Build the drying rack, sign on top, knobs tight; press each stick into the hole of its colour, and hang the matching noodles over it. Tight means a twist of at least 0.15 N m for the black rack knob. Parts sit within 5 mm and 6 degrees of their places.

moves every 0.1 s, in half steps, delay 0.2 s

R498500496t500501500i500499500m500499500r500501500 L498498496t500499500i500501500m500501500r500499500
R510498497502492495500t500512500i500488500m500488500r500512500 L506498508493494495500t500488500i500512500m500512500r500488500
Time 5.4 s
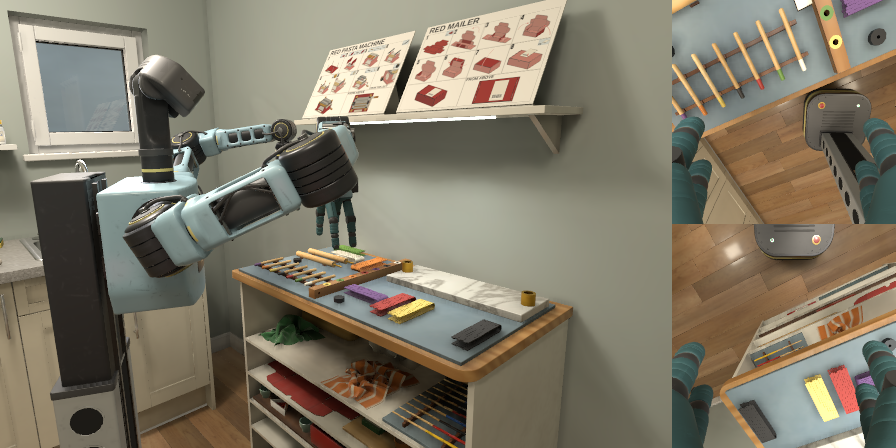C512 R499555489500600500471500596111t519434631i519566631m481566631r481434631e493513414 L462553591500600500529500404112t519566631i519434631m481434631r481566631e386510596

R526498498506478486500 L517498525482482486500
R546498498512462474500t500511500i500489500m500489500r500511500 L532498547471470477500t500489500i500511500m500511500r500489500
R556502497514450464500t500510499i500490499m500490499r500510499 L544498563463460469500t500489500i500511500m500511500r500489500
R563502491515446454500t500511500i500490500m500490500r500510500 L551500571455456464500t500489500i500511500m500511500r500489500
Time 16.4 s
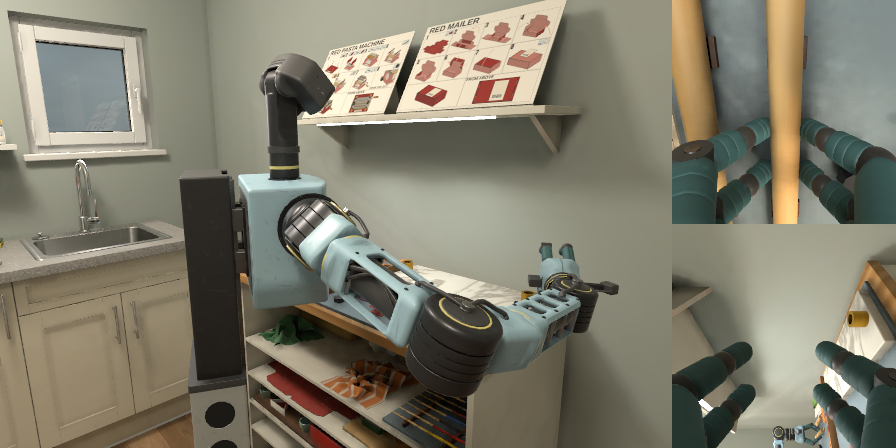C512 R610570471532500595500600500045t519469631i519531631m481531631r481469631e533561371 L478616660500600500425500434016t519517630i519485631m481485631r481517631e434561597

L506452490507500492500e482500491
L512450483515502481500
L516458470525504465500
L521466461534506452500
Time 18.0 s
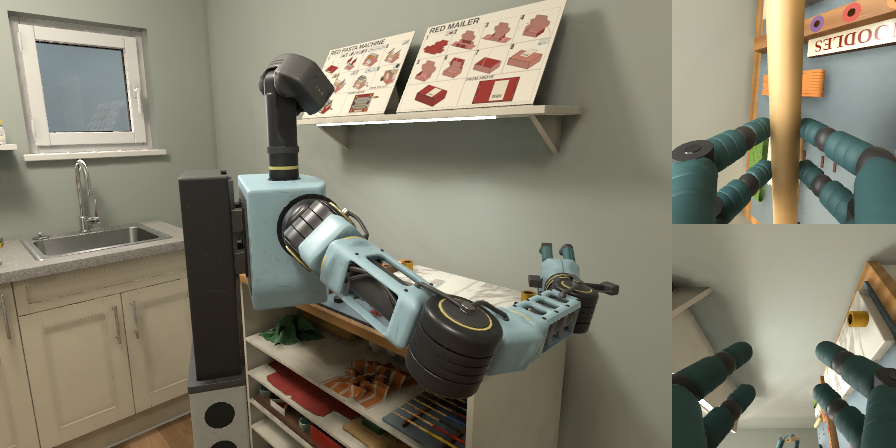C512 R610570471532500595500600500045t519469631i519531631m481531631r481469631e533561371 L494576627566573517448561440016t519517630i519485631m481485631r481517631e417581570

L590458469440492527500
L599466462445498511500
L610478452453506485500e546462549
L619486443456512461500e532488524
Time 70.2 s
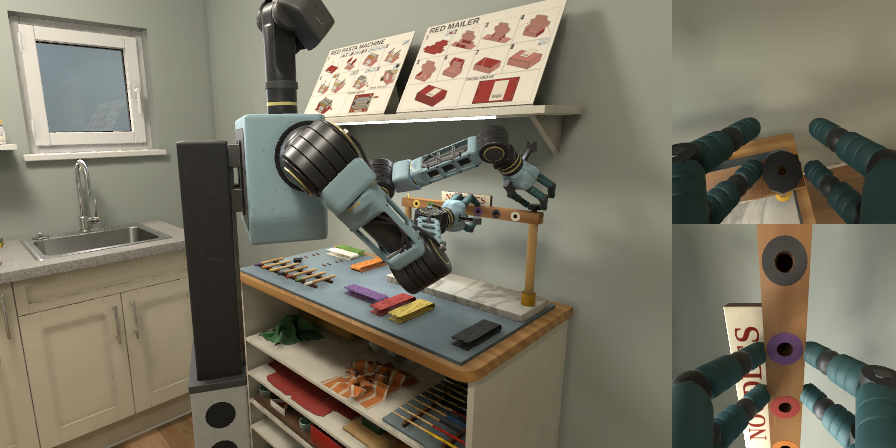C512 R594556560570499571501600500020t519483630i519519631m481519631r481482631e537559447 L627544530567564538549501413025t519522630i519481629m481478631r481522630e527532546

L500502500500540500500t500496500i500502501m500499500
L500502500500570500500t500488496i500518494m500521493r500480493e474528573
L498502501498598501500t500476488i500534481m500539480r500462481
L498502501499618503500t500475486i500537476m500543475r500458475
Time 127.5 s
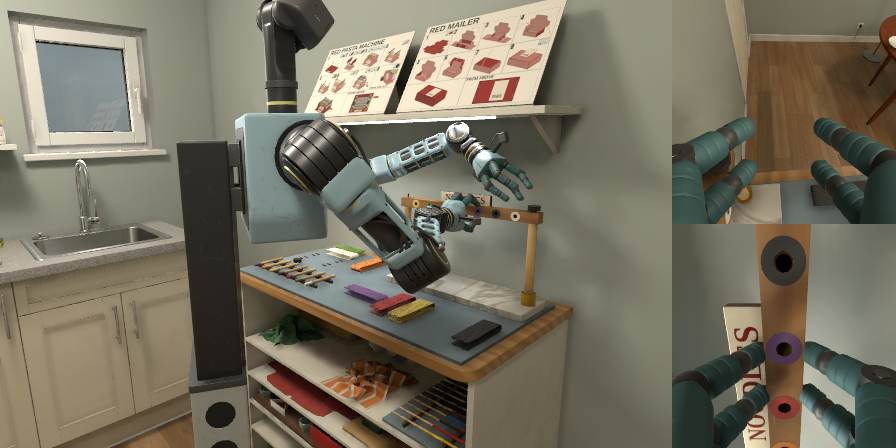C512 R594556560570499571501600500020t519482631i519519631m481519631r481482630e536559447 L606536526546552428420489441042t519529631i519471631m481471631r481530631e511534581

L389466619444488510500
L386470617448488512500
L383476616452488515500
L381482612457488517500
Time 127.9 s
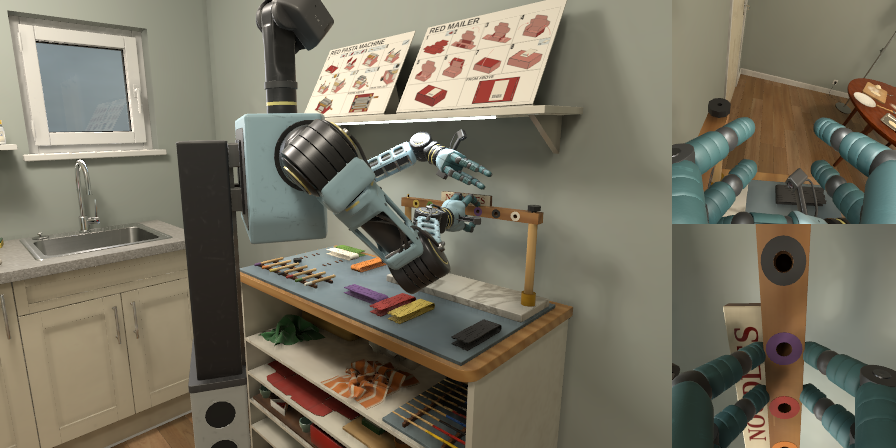C512 R594556560570499571501600500020t519482631i519519631m481519631r481482630e536559447 L587529546550529419426466442042t519529631i519471631m481471631r481529631e488541593

L379488611462488519500
L377494608468488520500
L373498605472488520500
L374506602476488523500
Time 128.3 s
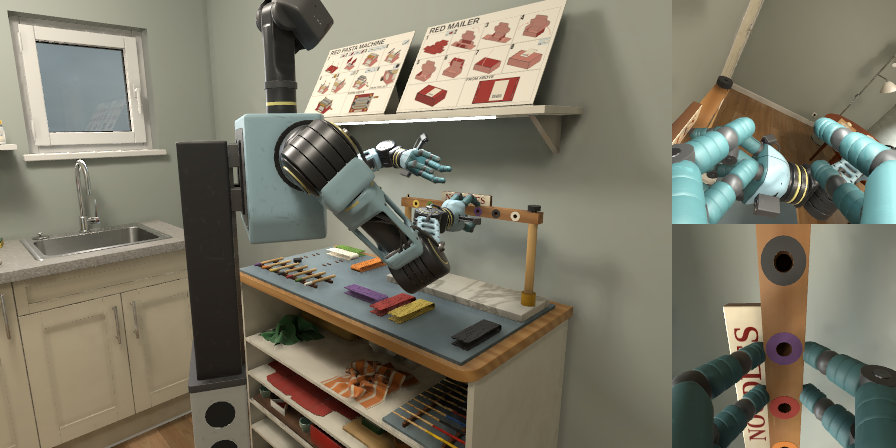C512 R594556560570499571501600500020t519482631i519519631m481519631r481482630e536559447 L566527566555515418435445447042t519529631i519471631m481471631r481529631e463540599

L373512600480488523500
L372518601486486525500
L371526599491484527500
L371534599496482529500
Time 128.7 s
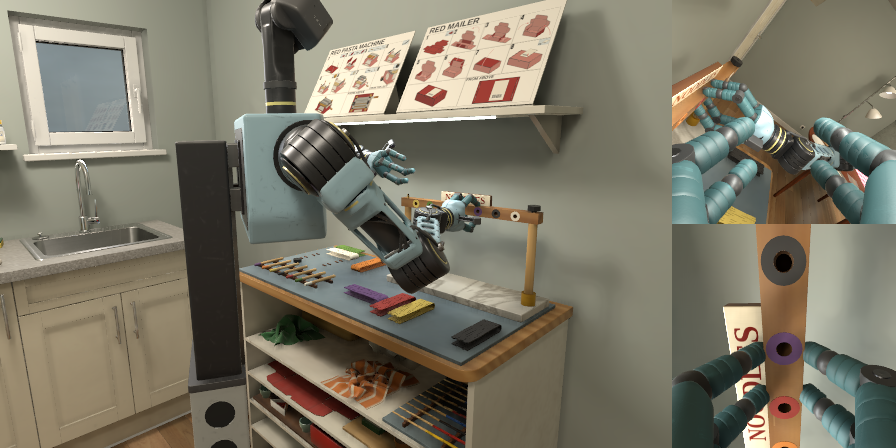C512 R594556560570499571501600500020t519482631i519519631m481519631r481482630e536559447 L544528584560513421448431450042t519529631i519471631m481471631r481529631e444541596

L372540599501482529500
L373548596507480528500
L375554595511480528500
L379562593517478530500
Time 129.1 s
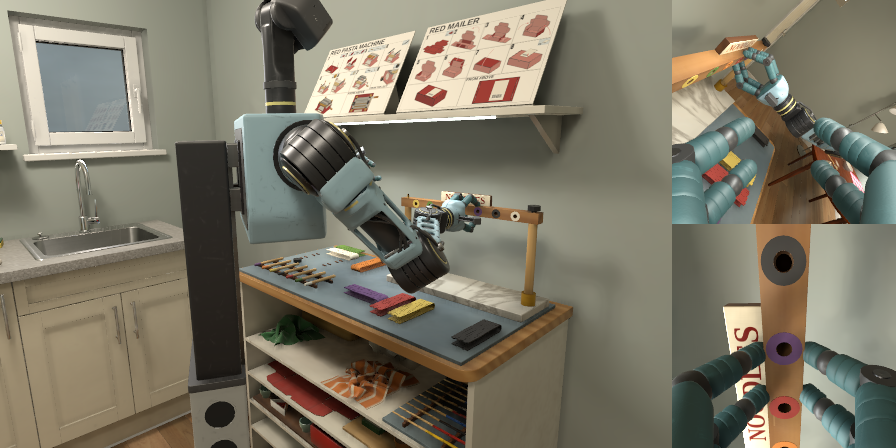C512 R594556560570499571501600500020t519482631i519519631m481519631r481482630e536559447 L522535601566523429467424445042t519529631i519471631m481471631r481529631e432544589

L382568591520476531500e456484479
L386578590526472530500e458486478
L389584588529470528500e458488474
L395592585534466528500
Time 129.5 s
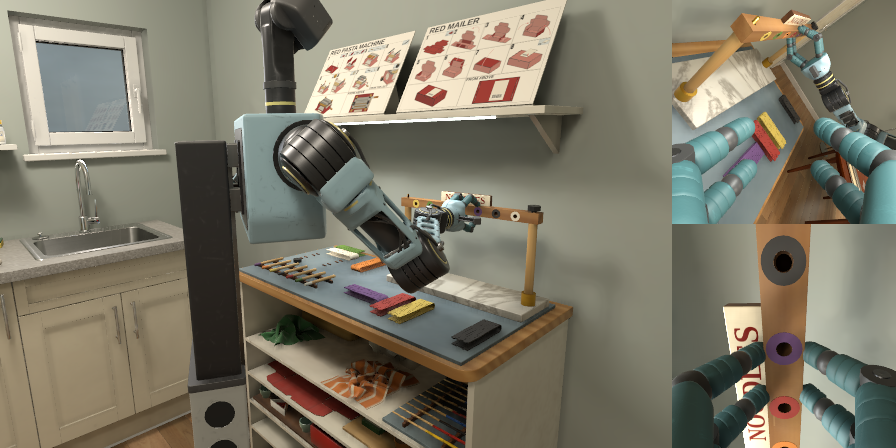C512 R594556560570499571501600500020t519482631i519519631m481519631r481482630e536559447 L501547617570542442489426433042t519529631i519471631m481471631r481529631e425543585

L400598583538464528500
L406606580544462525500
L412612579548460525500
L417620576551458522500
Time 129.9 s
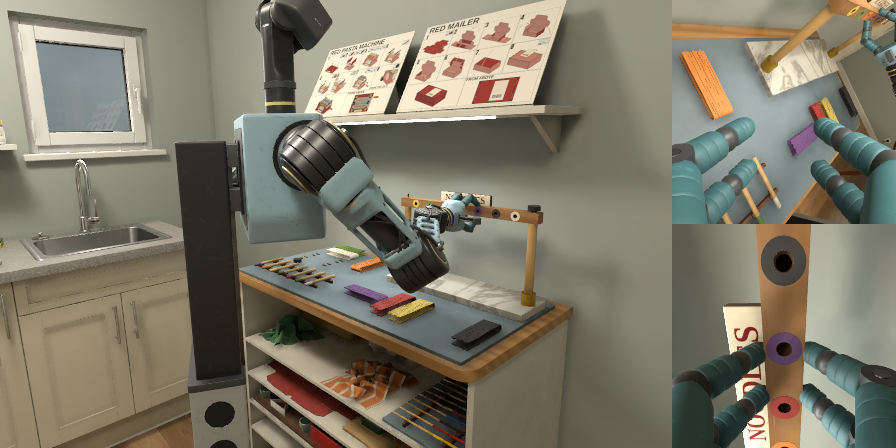C512 R594556560570499571501600500020t519482631i519519631m481519631r481482630e536559447 L484564632571562468514442420042t519529631i519471631m481471631r481529631e419543579

L424624576553456521500e475532436
L431630572556454519500e484542427
L440630568559452516500e497550426
L451620560555456513500
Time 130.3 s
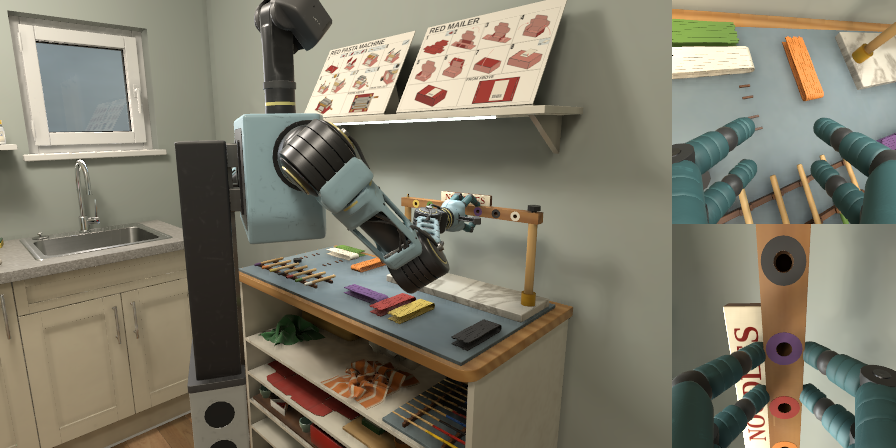C512 R594556560570499571501600500020t519482631i519519631m481519631r481482630e536559447 L471586646566575507541471414042t519529631i519471631m481471631r481529631e415548569

L461602548547464510500
L474566528530476507500
L486534512
hold
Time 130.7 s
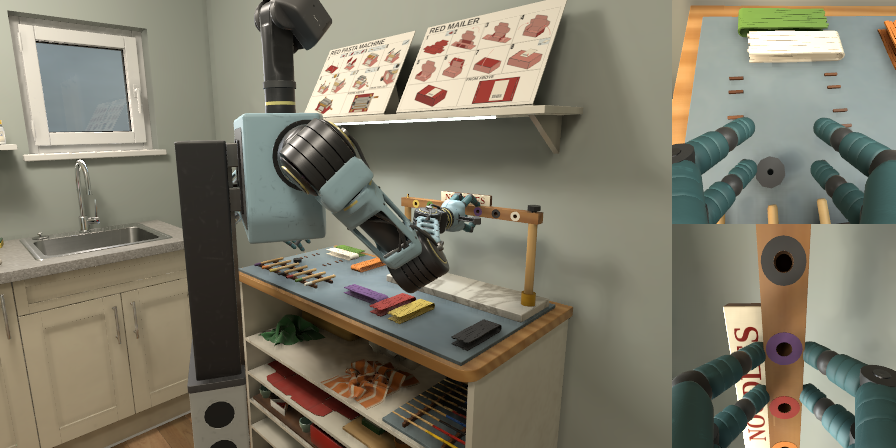C512 R594556560570499571501600500020t519482631i519519631m481519631r481482630e536559447 L464603656557572541560498420042t519529631i519471631m481471631r481529631e417557559

hold
hold
hold
hold
L502500499
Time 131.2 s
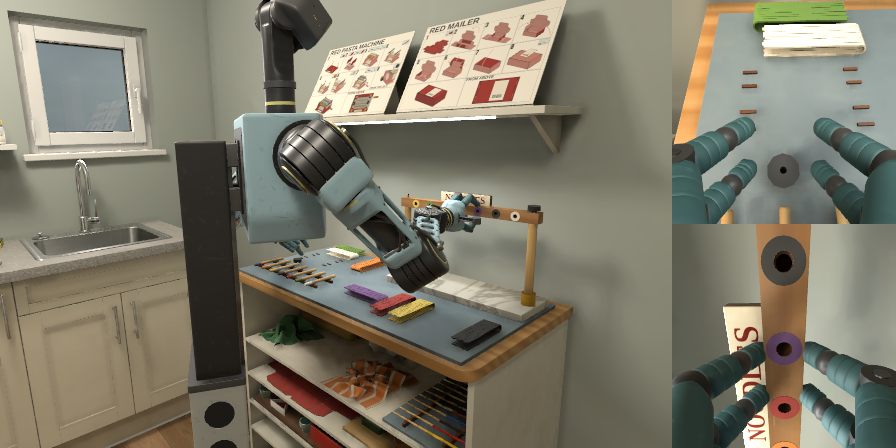C512 R594556560570499571501600500020t519482631i519519631m481519631r481482630e536559447 L463605657555571544562500422042t519529631i519471631m481471631r481529631e417557558

L503500501
L503500501502500499500
hold
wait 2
L499508498501498497500
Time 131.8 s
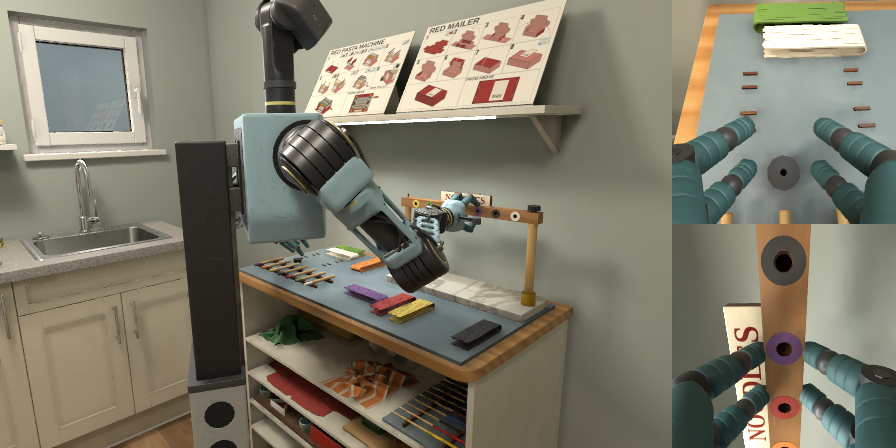C512 R594556560570499571501600500020t519482631i519519631m481519631r481482630e536559447 L464605657555571544562500422042t519529631i519471631m481471631r481529631e418558558

L499516498503496496500
L499526498505492493500
L499530498507492492500
L501532497507492492500
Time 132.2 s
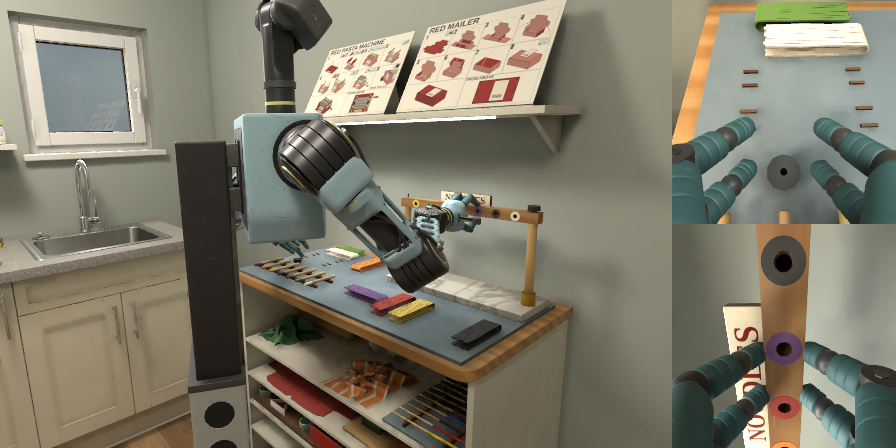C512 R594556560570499571501600500020t519482631i519519631m481519631r481482630e536559447 L463607657556569546564500423042t519529631i519471631m481471631r481529631e419559557

L500528496505494493500t500495500i500505500m500506500r500494500
L501518497i500510500r500490500
Lt500495500i500506500r500495500
Lt500495500i500504500m500506500r500495500
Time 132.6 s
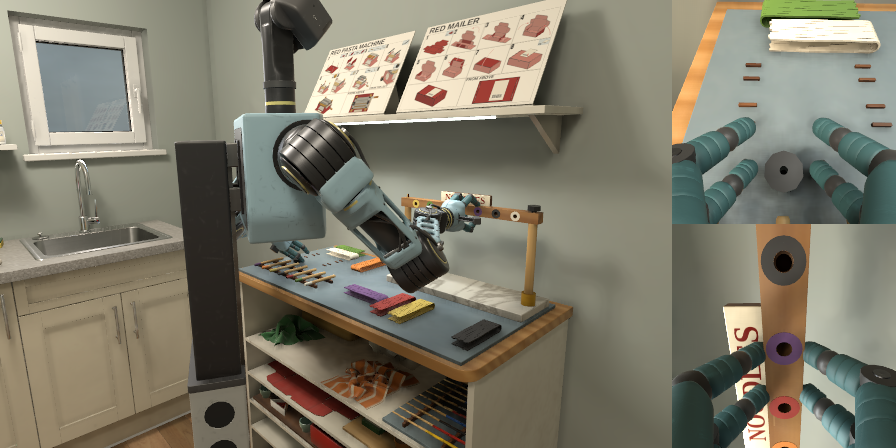C512 R594556560570499571501600500020t519482631i519519631m481519631r481482630e536559447 L463612657557565551567500425035t519526631i519474631m481474631r481525631e422562554

Lt500495500i500503500m500505500r500496500
Lt500493498i500511497m500512496r500489497
Lt500486494i500524491m500525490r500475490
Lt500481491i500530485m500533483r500467483
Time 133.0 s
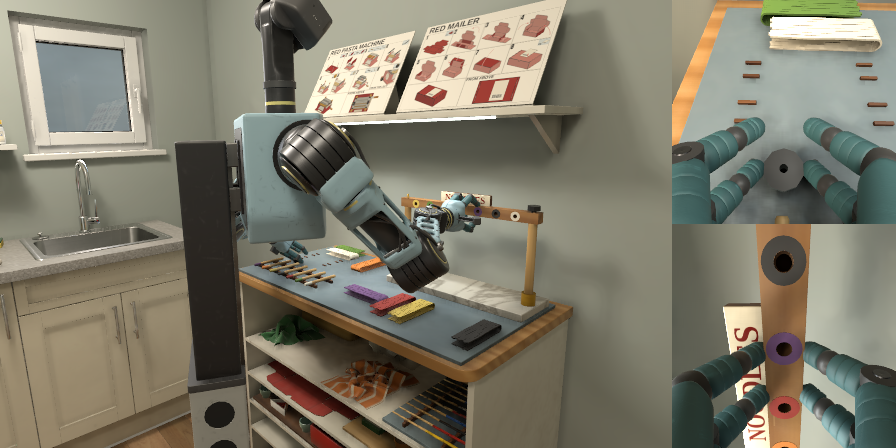C512 R594556560570499571501600500020t519482631i519519631m481519631r481482630e536559447 L463613657557565551567500426023t519520631i519481630m481478632r481522631e422562554

Rt500531484m501456469 L499496498t500489495i500519491m500527488r500472487
L502482499t500509504i500484506m500502500r500498500
L504464498501498502500t500510505i500483507
L518446491502498504500r500497500
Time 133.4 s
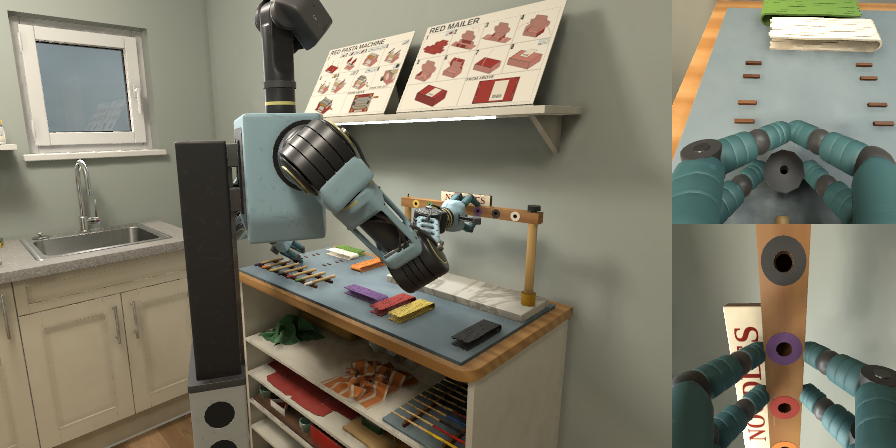C512 R594556560570499571501600500020t519482631i519519631m481519631r481482630e536559447 L463612657557565551567500426000t519510627i519497625m481479631r481521631e421562554

L537436480501498506500m500504500r500495500
L568428466501498511500
L594424456501496515500m500505499r500494499
L611420450502496517500m500506499r500493498
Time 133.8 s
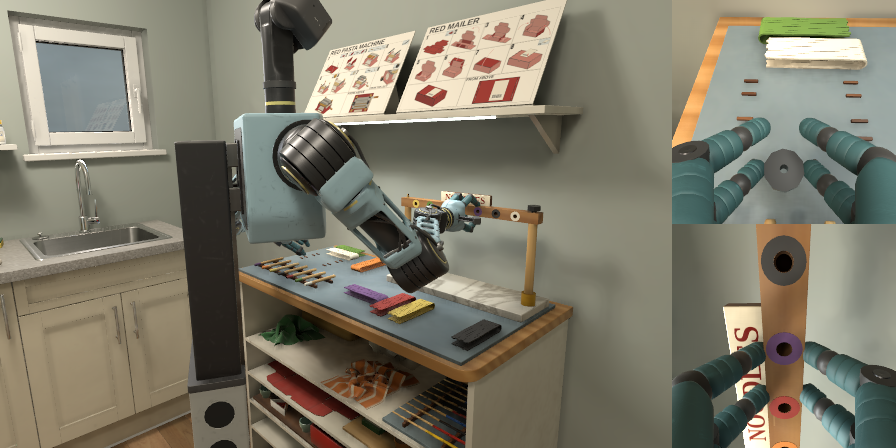C512 R594556560570499571501600500020t519482631i519519631m481519631r481482630e536559447 L469602654554567552568503427021t519519631i519482631m481478632r481522632e418560552

L618414446503496516500m500507499
L619408443503498514500r500492498
L617404444501500511500m500508498r500492498
L614402442499502507500r500491498
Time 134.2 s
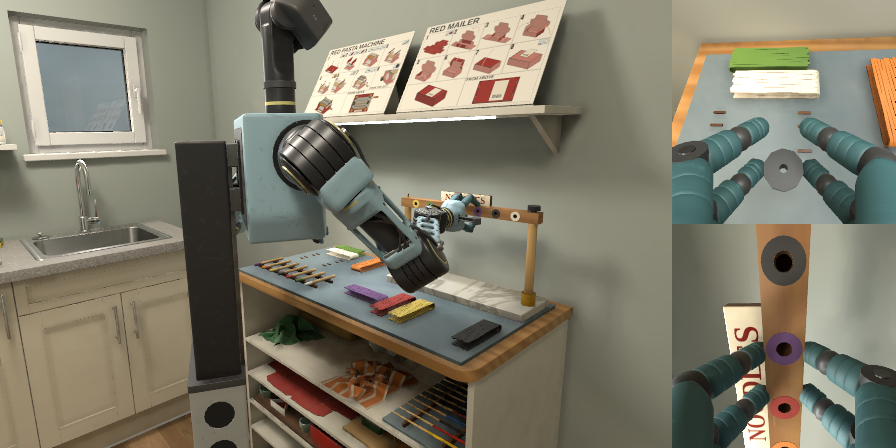C512 R594556560570499571501600500020t519482631i519519631m481519631r481482630e536559447 L489587645545571554569511428021t519519631i519481631m481478632r481522632e420561554

L611402441499504503500m500509497
L609402437498506501500m500509497r500490497e549494581
L608404434499508498500m500510497e556486586
L606404430497510495500e562482585
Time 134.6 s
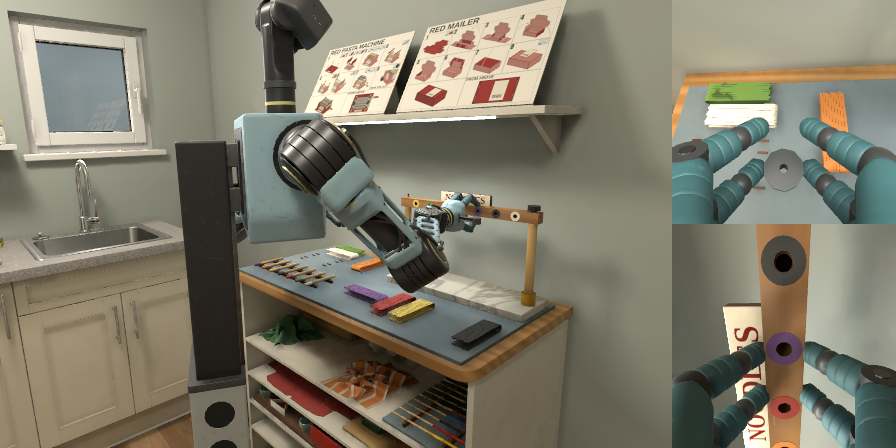C512 R594556560570499571501600500020t519482631i519519631m481519631r481482630e536559447 L509570635544572553567513427021t519519631i519481631m481478632r481522632e428562566

L603406425498512492500m500510497r500489496e569478582
L602412418497512490500m500511497e574472577
L602416412496514488500r500488496e577466574
L601422406497516484500m500512496e577464567
